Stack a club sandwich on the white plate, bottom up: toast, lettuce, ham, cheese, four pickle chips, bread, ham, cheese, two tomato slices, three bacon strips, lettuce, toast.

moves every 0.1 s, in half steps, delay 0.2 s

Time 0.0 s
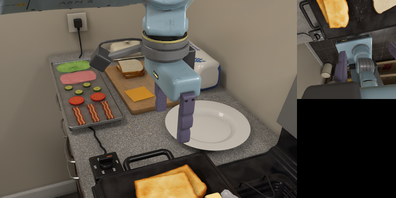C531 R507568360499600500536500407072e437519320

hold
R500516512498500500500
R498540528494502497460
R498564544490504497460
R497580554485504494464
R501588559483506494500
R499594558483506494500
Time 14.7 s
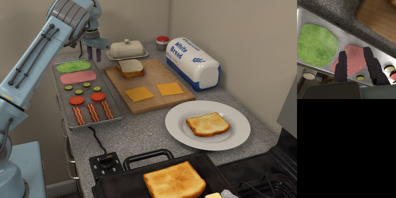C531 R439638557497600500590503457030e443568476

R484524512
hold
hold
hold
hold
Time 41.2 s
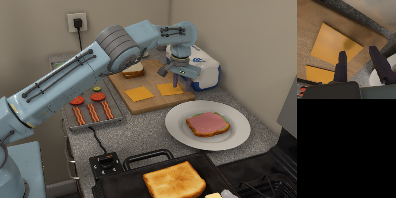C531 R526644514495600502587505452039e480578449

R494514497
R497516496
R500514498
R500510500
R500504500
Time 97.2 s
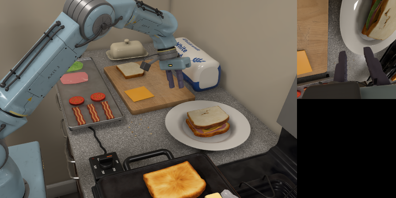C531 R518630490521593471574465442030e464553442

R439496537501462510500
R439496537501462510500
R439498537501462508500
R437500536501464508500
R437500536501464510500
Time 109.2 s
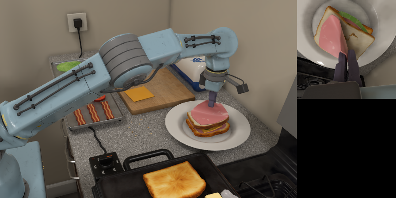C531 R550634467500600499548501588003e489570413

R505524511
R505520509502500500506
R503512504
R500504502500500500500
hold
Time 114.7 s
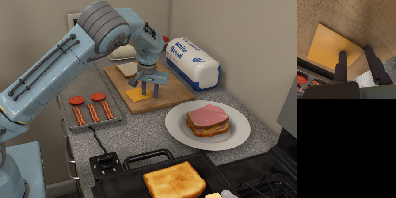C531 R497648505495600502596505473032e474560436

hold
hold
R500504500498500500494
hold
R500504500500500500500
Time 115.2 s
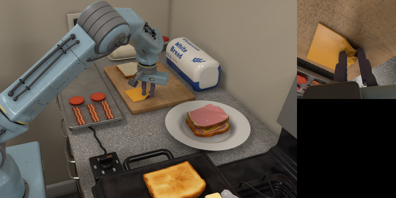C531 R497648505495600502596505473017e474560436

hold
R500504500500500500494
hold
hold
hold
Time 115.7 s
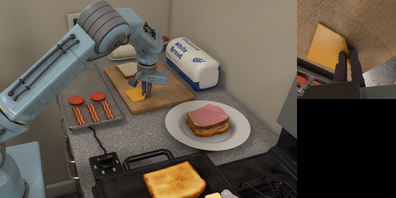C531 R497648505495600501596505473006e474560436

hold
hold
R500498500
R500484500
R498464500
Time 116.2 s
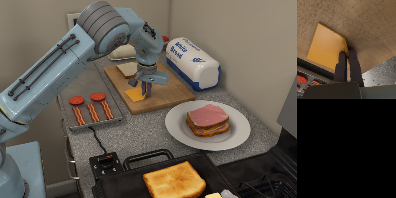C531 R497648505495600501596505473006e474560436

R494446501
R488432502
R481420506
R479418505
R481426506
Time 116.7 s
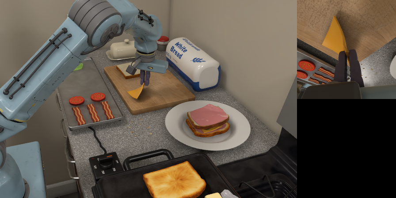C531 R496635505495600501596505473005e470554434

R483438504
R490454503
R496472501
R498488500
hold
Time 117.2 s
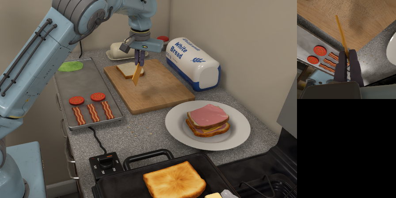C531 R492618506495600501596505473005e463547433

hold
hold
hold
hold
hold
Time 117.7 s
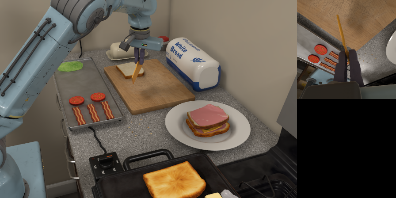C531 R491617506495600501596505473005e462546433

hold
hold
hold
hold
hold
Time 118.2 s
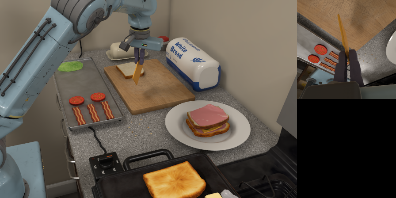C531 R491617506495600501596505473005e462546433

hold
R511496491
R523494479e512500481
R539490463
R551488450500502500500
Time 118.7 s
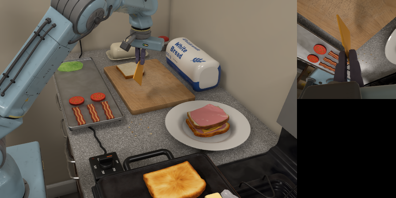C531 R493616505495600501596505473005e462546432

R562486439500504498500
R571488433498506498500
R576492427498508498500
R576496427498508498500
R576502427499508496500
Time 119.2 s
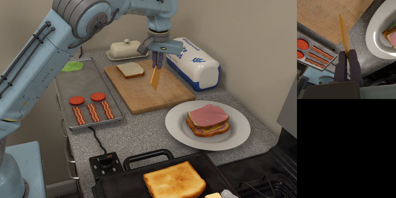C531 R511613488496600501595504469005e466546422

R577512431499508496500
R574530445500508498500e535530476
R574542459500508498500e542540485
R573544465498506498500
R569534468498504498500
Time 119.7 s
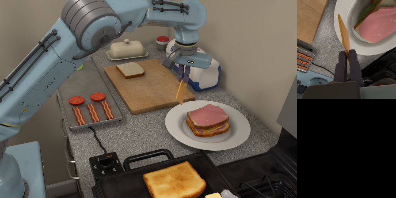C531 R529618472498600501593502463005e472549416

R564532472
R560534475500502498500
R549536480
R540536483
R532538486
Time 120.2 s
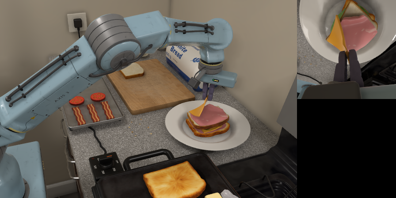C531 R546627464500600500592500460005e482561415

R524538489
R517534492
R515530494
R508526497
R504520497500500500505
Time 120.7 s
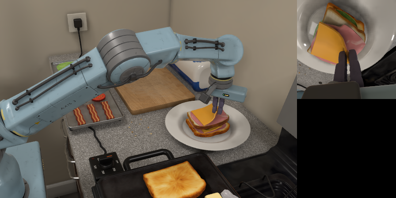C531 R554637461500600500592500460005e487569416

R502510498
R502504500500500500513
R500498500
R500496500
hold
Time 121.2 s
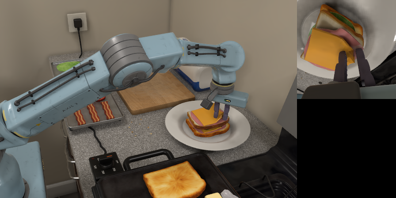C531 R555641461500600500592500460022e489572416

hold
hold
R500486500
R496472501
R481458508
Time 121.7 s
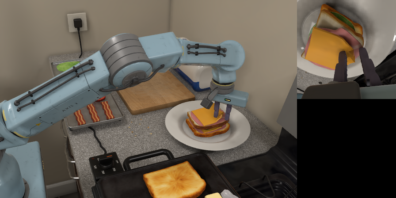C531 R555639461500600500592500460022e489571416

R460454515
R432460526500498500500e465446489
R411468535500496500500e457440486
R400478538
R396486539500498502540
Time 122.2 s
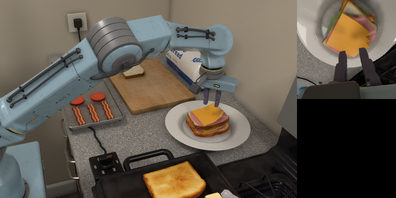C531 R541629466500600500592500461022e481559414

R396492539500496502540
R396498541500496500540
R396500541500496500533
R396502541
R398506539500498502500
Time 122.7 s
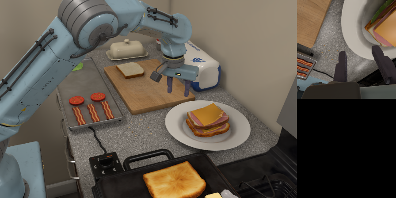C531 R513627477500600500593500464058e468546416

R396508537500496500500e468476514
R396510539500496500500
R398512539500496500500
R398516539
R396518539500496502500
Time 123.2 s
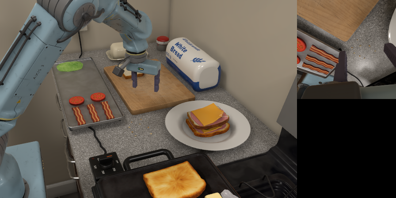C531 R485629487500600500594500466064e458539421

R398522537
R400526538500496500500
R402534538
R411542535
R436546524500498502500
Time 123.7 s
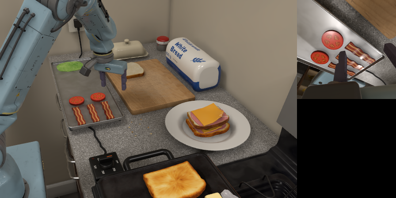C531 R460635496500600500595499469064e452537429

R462542513
R483526506
hold
hold
hold
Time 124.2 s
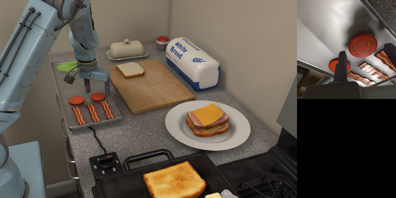C531 R448644501500600500595500470064e450541439

hold
R500510500e510508501
R498522500502502500500
R500522500
R500514500
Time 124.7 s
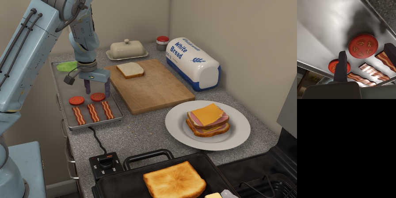C531 R448646501500600500595500470064e451541439

R506506499
R512502498
R510502497
hold
hold
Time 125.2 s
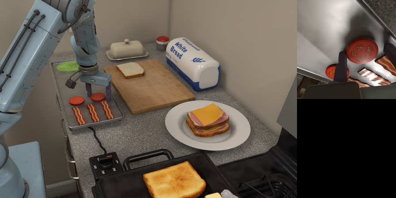C531 R449648501500600500595500469063e452543440

R500502500500500500486
hold
hold
hold
R502494498
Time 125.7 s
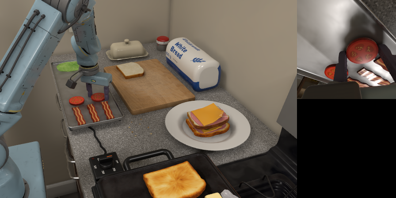C531 R450648501500600500595500469050e452543440

R504480499
R508466497
R515462494
R515470494
hold
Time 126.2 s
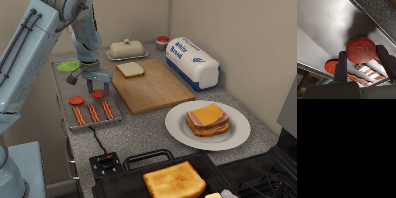C531 R452642500500600500595500469050e451540436

R500496500
hold
R500500500
hold
R515494496500498500500
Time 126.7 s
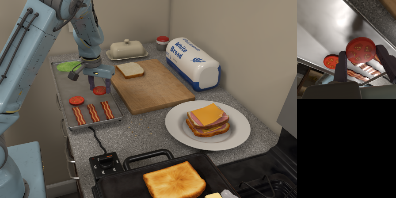C531 R452640500500600500595500469050e451539435

R538482487
R566474476500494500500
R589474469500490500500
R599478466500488500500
R603482465500488500500
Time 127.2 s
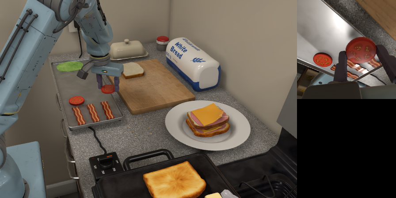C531 R465636495500600500596500473050e454539428

R601484465500488500500
R603488465498488498500e541520467
R603492465498488498500e542524471
R601492465500488500500
R604494463500488500500
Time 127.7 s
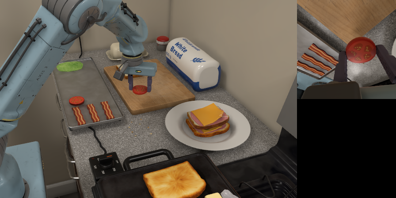C531 R493632486500600500599500485050e464543419

R601496465500488500500
R601498465500488500500
R601500465500488498500
R603504465500488498500
R601508465500488500500
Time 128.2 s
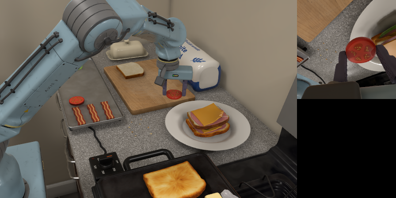C531 R518631477499600500600501495050e472550415

R597514464500490500500
R589520469500492498500
R572526477
R546532484500498500500
R523528491e519530496
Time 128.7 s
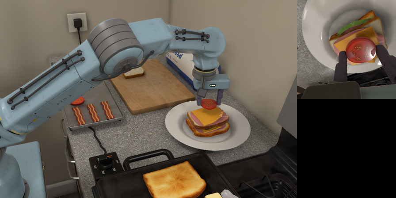C531 R545635467500600500600500505050e485566415

R506520497
R498510500500500498508
R494504501
R494500499
hold
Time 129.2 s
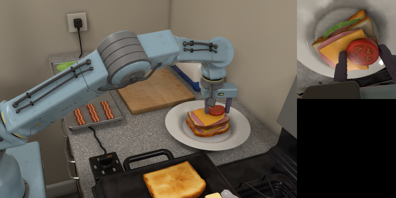C531 R548640466500600500600500506057e488569414

hold
hold
hold
hold
R500490500
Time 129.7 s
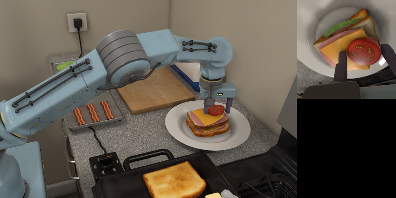C531 R547640466500600500600500506058e487569414

R496476501
R481462506
R463456509500502500500
R435460516500504500500
R411468521500506500500
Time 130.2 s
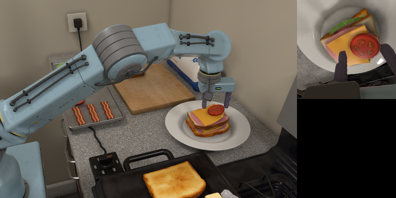C531 R545634467500600501600500505058e486566414

R398478523500506500500
R396486523500506502506
R398492525500508502500e456454496
R398494525500508500500e458460499
R398496523500506500500
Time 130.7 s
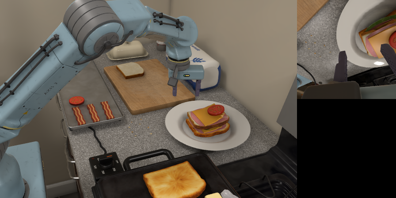C531 R520628472500600500600500500062e473550412

R398500523500506502500
R398502525500506502500
R396504525500506500500
R396506525500506500500
R398508525500508502500
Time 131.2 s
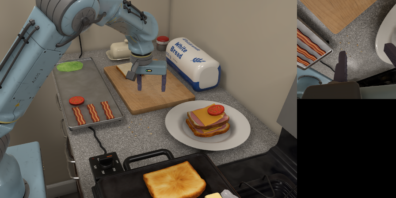C531 R492627479500600500600500493064e461540413

R398510525500508502500
R394512525500506500500e467484522
R396516523500506500500
R400518523500506502500
R400520523500506502500
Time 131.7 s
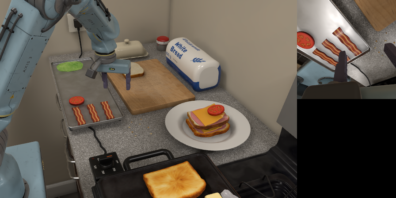C531 R461631486500600500599500486064e448533420

R400526523500506500500
R402534522500506500500
R411540521
R438542514500502502500
R463540509
